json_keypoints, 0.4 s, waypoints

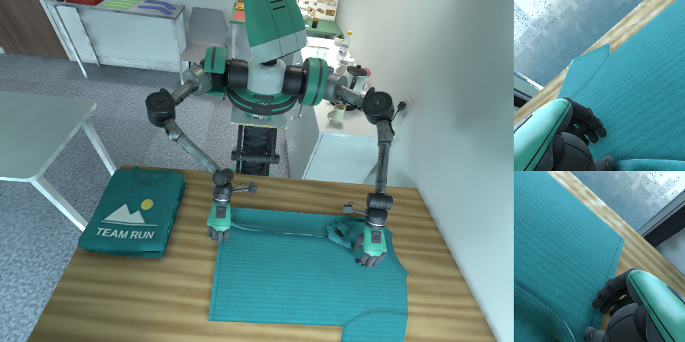R 616 -113 23, 0 -1 -100, 100 0 0, 26, tips 15 26 124, 21 67 125, 4 67 125, -12 68 122, -28 69 109. L 674 377 33, 0 1 -100, -100 -1 0, 26, tips 15 -26 124, 21 -67 125, 4 -67 125, -12 -68 122, -27 -70 109. Base. Camera 992 -67 829, -64 6 -76, -2 99 10
{"right": {"points": [616.8, -111.4, 143.5, 593.4, -112.5, 23.6, 639.1, -112.6, 23.4], "thumb": [15.1, 26.3, 124.4], "index": [20.7, 66.8, 125.1], "middle": [4.2, 67.2, 125.1], "ring": [-12.2, 67.6, 121.7], "little": [-28.0, 69.3, 109.3]}, "left": {"points": [674.3, 375.8, 152.5, 651.0, 376.7, 32.6, 697.0, 377.0, 32.4], "thumb": [14.9, -26.3, 124.4], "index": [20.9, -67.2, 125.2], "middle": [4.0, -67.4, 125.3], "ring": [-12.3, -68.0, 121.7], "little": [-27.4, -69.8, 109.4]}, "base": [0.0, 0.0, 0.000]}

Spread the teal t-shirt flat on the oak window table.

{"right": {"points": [636.6, -112.1, 171.3, 613.3, -113.2, 51.3, 659.1, -113.3, 51.2], "thumb": [15.1, 26.8, 124.4], "index": [20.7, 66.9, 125.0], "middle": [4.2, 67.3, 125.1], "ring": [-12.2, 67.7, 121.6], "little": [-27.9, 69.5, 109.4]}, "left": {"points": [688.9, 375.6, 177.3, 665.4, 376.6, 57.4, 711.6, 376.9, 57.2], "thumb": [15.0, -26.4, 124.5], "index": [20.8, -67.1, 125.2], "middle": [4.0, -67.5, 125.2], "ring": [-12.3, -68.0, 121.6], "little": [-27.3, -70.0, 109.4]}, "base": [0.1, 0.0, 0.000]}
